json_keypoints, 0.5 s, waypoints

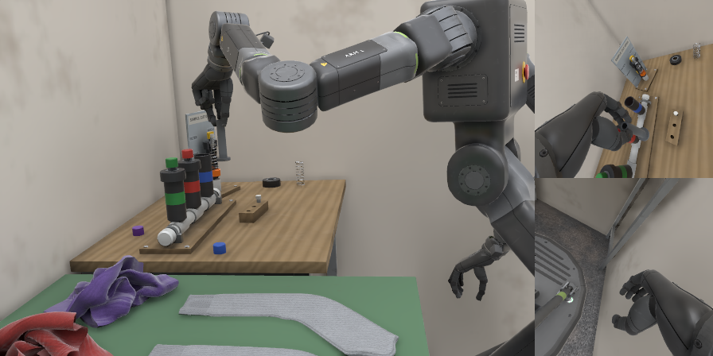R 59 -280 477, 0 0 -100, 100 0 0, 40, tips 15 20 124, 21 74 126, 4 75 125, -12 75 122, -28 77 109. L 497 255 1044, 0 0 -100, -88 48 0, 11, tips 15 -34 124, 24 -59 126, 6 -60 125, -10 -43 56, -22 -41 51. Base. Camera -281 1353 1180, 51 -84 -20, -86 -51 -6
{"right": {"points": [59.1, -280.6, 597.0, 29.7, -280.5, 476.9, 89.3, -280.4, 477.1], "thumb": [15.0, 19.8, 124.4], "index": [21.0, 74.4, 125.6], "middle": [4.1, 74.5, 125.3], "ring": [-12.4, 74.9, 121.8], "little": [-27.7, 76.9, 109.2]}, "left": {"points": [497.2, 255.5, 1164.2, 483.5, 262.7, 1044.3, 510.3, 248.0, 1044.2], "thumb": [14.8, -33.8, 124.1], "index": [23.9, -58.6, 125.5], "middle": [5.7, -60.0, 125.0], "ring": [-9.6, -42.7, 55.9], "little": [-21.6, -41.4, 51.2]}, "base": [0.0, 0.0, 0.000]}

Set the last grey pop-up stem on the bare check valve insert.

{"right": {"points": [58.8, -280.3, 597.2, 29.3, -280.1, 477.1, 89.0, -280.1, 477.2], "thumb": [15.1, 19.5, 124.4], "index": [21.0, 74.5, 125.6], "ring": [-12.5, 74.7, 121.7], "little": [-27.6, 76.8, 109.2]}, "left": {"points": [590.9, 203.7, 1182.0, 582.6, 208.6, 1062.0, 600.1, 199.0, 1062.1], "thumb": [16.1, -45.8, 120.5], "index": [22.4, -52.3, 123.4], "middle": [5.6, -54.5, 122.8], "ring": [-10.1, -42.3, 55.9], "little": [-21.2, -41.4, 51.3]}, "base": [0.1, -0.1, 0.000]}
